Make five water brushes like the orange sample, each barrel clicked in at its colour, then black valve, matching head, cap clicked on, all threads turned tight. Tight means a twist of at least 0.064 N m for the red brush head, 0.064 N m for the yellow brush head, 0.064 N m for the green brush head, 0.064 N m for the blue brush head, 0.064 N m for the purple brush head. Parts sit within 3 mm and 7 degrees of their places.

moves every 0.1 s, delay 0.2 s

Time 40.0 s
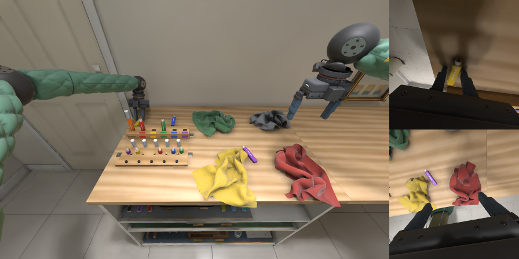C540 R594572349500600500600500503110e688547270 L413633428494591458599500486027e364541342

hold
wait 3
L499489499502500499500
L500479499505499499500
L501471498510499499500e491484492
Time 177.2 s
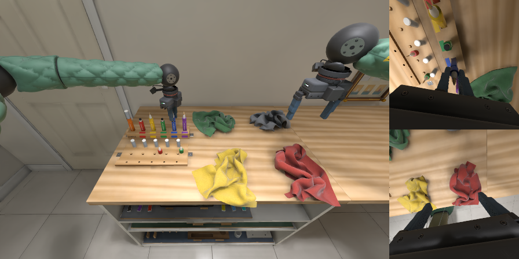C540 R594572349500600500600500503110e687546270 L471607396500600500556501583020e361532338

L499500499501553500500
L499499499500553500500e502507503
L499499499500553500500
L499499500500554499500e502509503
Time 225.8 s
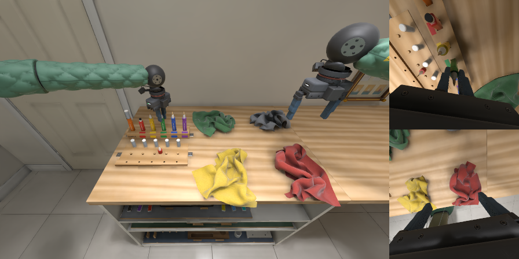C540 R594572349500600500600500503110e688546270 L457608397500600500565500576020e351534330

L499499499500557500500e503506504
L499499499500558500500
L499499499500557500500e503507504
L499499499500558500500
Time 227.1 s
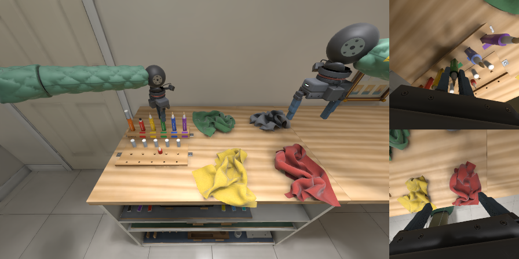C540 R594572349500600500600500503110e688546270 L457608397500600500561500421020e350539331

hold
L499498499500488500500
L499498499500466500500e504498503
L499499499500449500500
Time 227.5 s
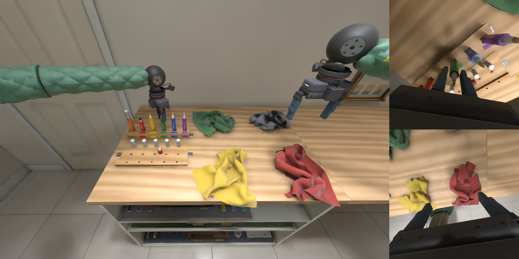C540 R594572349500600500600500503110e688546270 L457608397500600500561500421029e350539331

L500499499500445500500e504496503
L500499499500444499500
L499498499500444500500e504497503
L499499499500443500500
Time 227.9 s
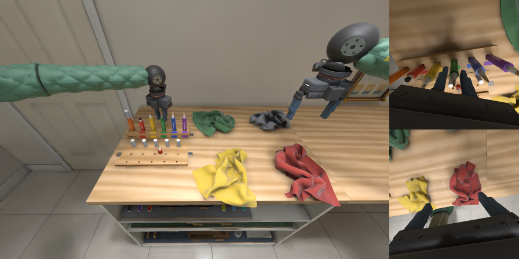C540 R594572349500600500600500503110e688546270 L457608397500600500596500472029e350537331

L499498499500442500500e505494503
L499499499500444500500
L499498499500444500500
L499499499500443500500e505499504
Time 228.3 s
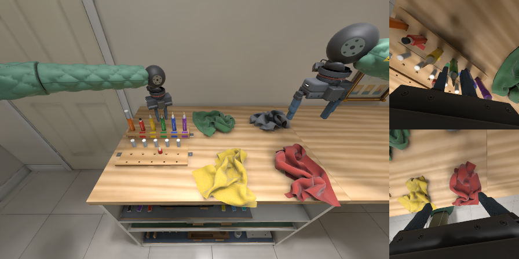C540 R594572349500600500600500503110e688546270 L457608397500600500586500552029e350535331

L499499499500443500500e505494503
L500499499500444500500
L500498498500444500500e506496504
L499498499500443500500
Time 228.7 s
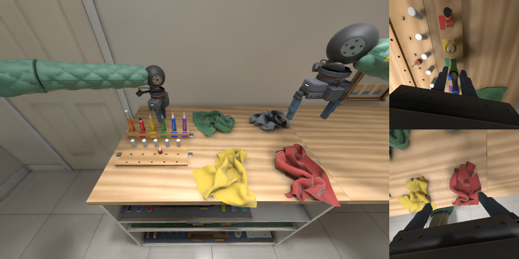C540 R594572349500600500600500503110e688546270 L457608397500600500521500598029e351533330

L499498499500442500500e505495503
L499493499500455500500
L499481499500478500500
L499470498500492500503
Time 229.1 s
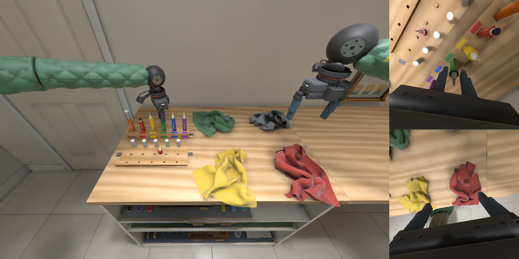C540 R594572349500600500600500503110e688546270 L457608397500600500443500582029e351530330

L499463498500494500500e503484498
L499465494500491500500
L500473488500486500500
L499486481500483500500
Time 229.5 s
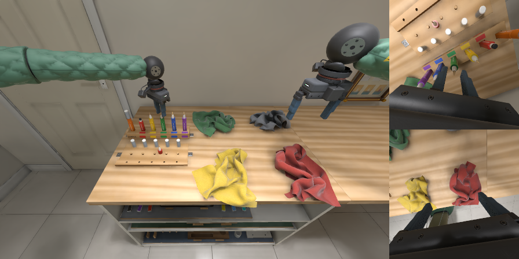C540 R594572349500600500600500503110e688546270 L457598396500600500425500566032e351525329

L498497476500482500500
L498506471500482500500e494499494
L498513467500481500500e493501494
L499519466500482500500e494505496
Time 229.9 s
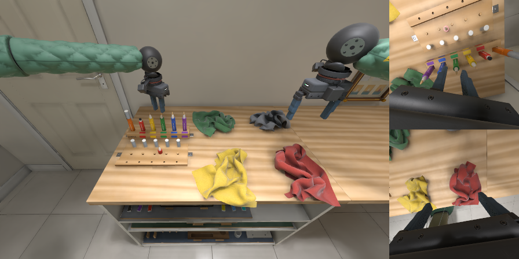C540 R594572349500600500600500503110e688546270 L457591390500600500412500548032e349521325

L499525466500482500500e493509497
L499528467500482500500e493511498
L499530469499482499500e496512500
L499530475499482499500
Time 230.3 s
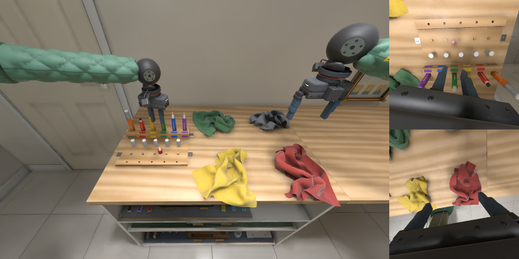C540 R594572350500600500600500503110e688546270 L457599376499600501403499522032e345521322

L499529480500482500500
L499525486500485500500
L499518493500490500500
L499511497500494500500
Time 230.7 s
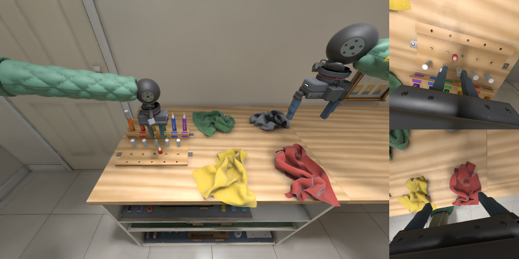C540 R594572350500600500600500503110e688546270 L457612366500600500400500496032e343526321

L499504499
L499500499
hold
hold
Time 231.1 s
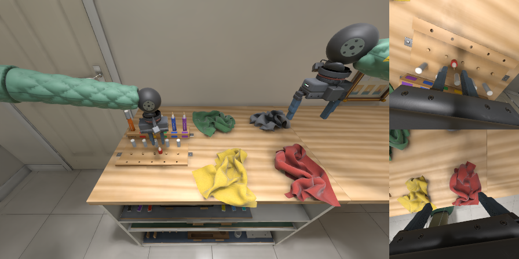C540 R594572350500600500600500503110e688546270 L457618364500600500401500486032e343529322

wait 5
L499509499e504504505
L499519499e504509507
L500521499500499499500e504510507
L499518500e503511506
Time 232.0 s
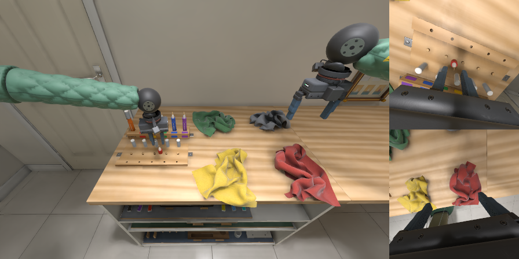C540 R594572350500600500600500503110e688546271 L457619364500600500401500486032e343529322

L499516499
L499513499
L500510499
L500509499
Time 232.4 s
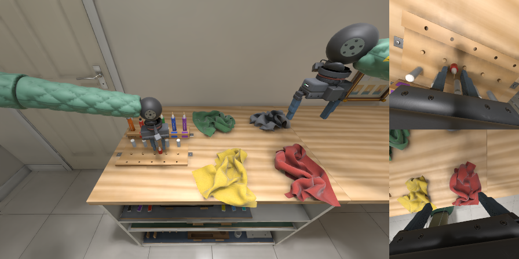C540 R594572350500600500600500503110e688546270 L457628364500600500401500485032e343533324

L499506499
hold
L499501499500500500468
hold
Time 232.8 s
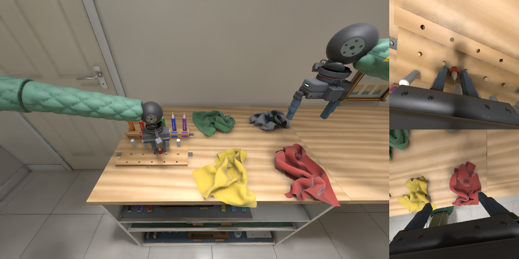C540 R594572350500600500600500503110e688546270 L457631364500600500401500485032e344535325

hold
hold
hold
hold
L500491499501499500500
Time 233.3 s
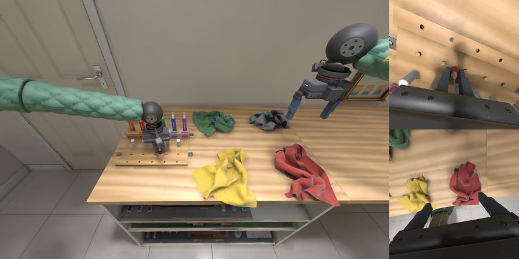C540 R594572350500600500600500503110e688546271 L457631364500600500401500485020e344535325

L499481500501496500500
L495470504500490500500e498486495
L491465508500485500500e495485492
L487461513500482500500e494484490
L483461518500482500500e493486489
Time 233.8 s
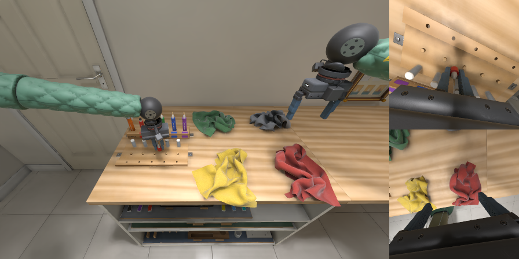C540 R594572350500600500600500503110e688546270 L456625365500600500402500478020e343532323

L479463523500482500500e493487489
L476465526500482500500e494489490
L475467527500482500500e496491492
L475468528500482500500e497492494
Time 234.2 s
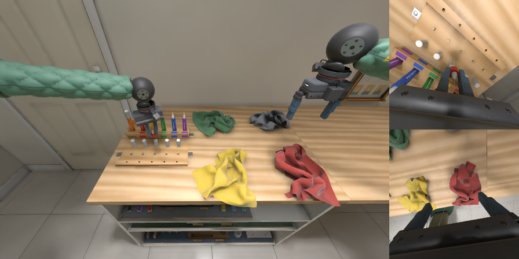C540 R594572350500600500600500503110e688546271 L450609373500600500412500453020e339525317

L474472529500482500500e499494496
L475477527500483500500e500495498
L476483525500482500500e501497500
L480488522501482500500e503499503
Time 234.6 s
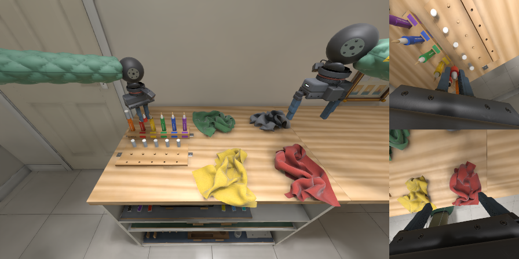C540 R594572350500600500600500503110e688546270 L440597385500600500427500432020e337521313

L484496518501482500500e504499504
L488501513500483500500e504501505
L493504506500487500500
L496506502500491501500
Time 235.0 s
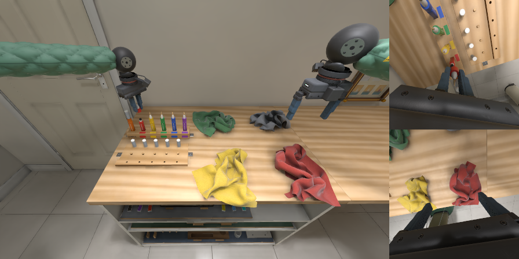C540 R594572350500600500600500503110e688546270 L431592395501600500447500415020e336519312

L498504500
L499501499501499500500
hold
hold
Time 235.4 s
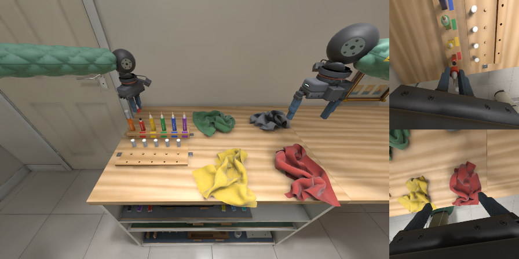C540 R594572349500600500600500503110e688546270 L429594397500600499460499408020e337520312

hold
hold
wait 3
L499509498
L499519498
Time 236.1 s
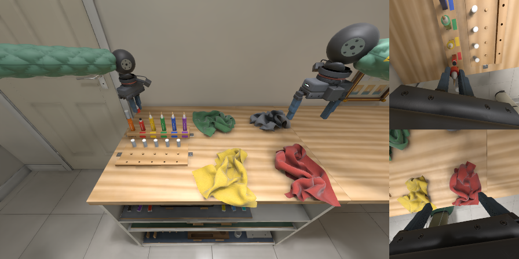C540 R594572350500600500600500503110e688546270 L429594397500600500460500408020e336520312

L499521498
L499517499
L499513499
L499510499e505503507
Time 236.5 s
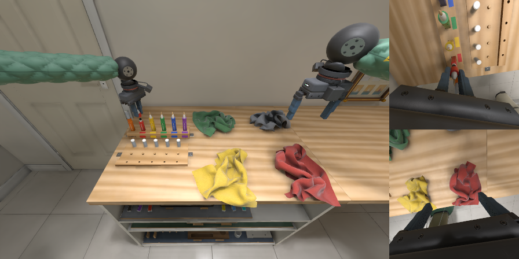C540 R594572350500600500600500503110e688546270 L429601396500600500460500408020e336523313

L499508499
L499507499
L499504499
hold
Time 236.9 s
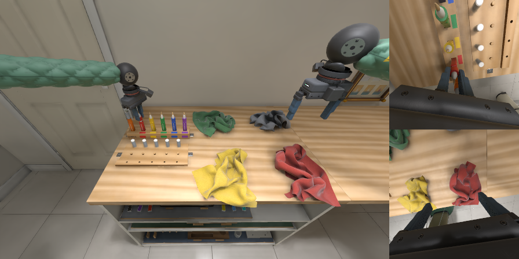C540 R594572349500600500600500503110e688546270 L429606396500600500460500408020e337524314

L499503499
hold
L499502499
L499495498
L499486498
L499478499
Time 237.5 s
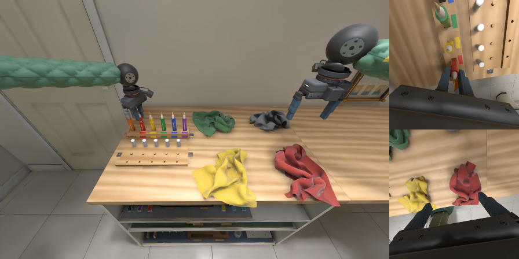C540 R594573350500600500600500503110e688546271 L429606397500600501460500408020e337525314

L499475499
L499477499
L499480499e505491502
L499488499499499500500e505493503
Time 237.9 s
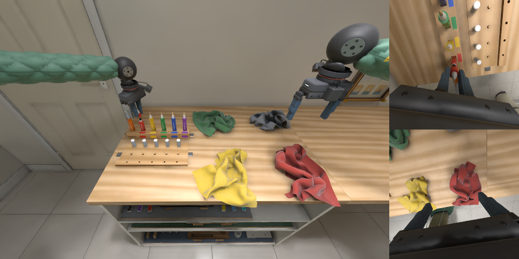C540 R594572349500600500600500503110e688546270 L429599396500600500460500408020e336523312

Le504500505
L499499499500500500500
hold
hold
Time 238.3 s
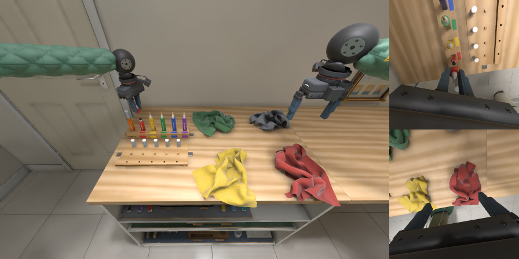C540 R594572350500600500600500503110e688546270 L429594397500600500461500408020e337520312

hold
hold
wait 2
L499509499
L499519499
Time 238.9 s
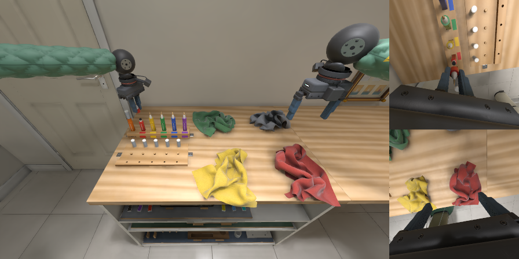C540 R594572350500600500600500503110e688546270 L429594396500600500460500408020e336520312

L499522499
L499518499
L499513499e505504507
L499510499
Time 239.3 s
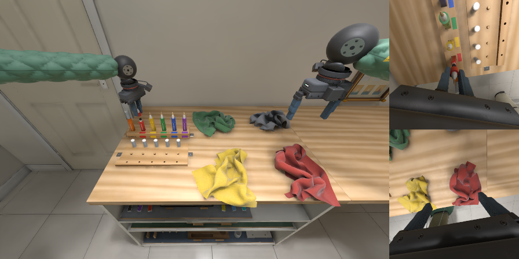C540 R594572350500600500600500503110e688546270 L429600396500600500460500408020e336523313

L499509499
L499508499
L499504499
hold
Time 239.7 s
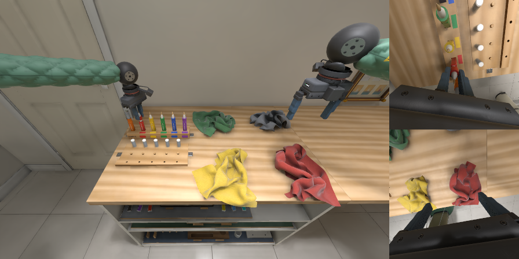C540 R594572349500600500600500503110e688546270 L429606397500600500460500408020e337524314

hold
L499500499500522500507
L499500499500543500500e502507505
L499500499500553500500
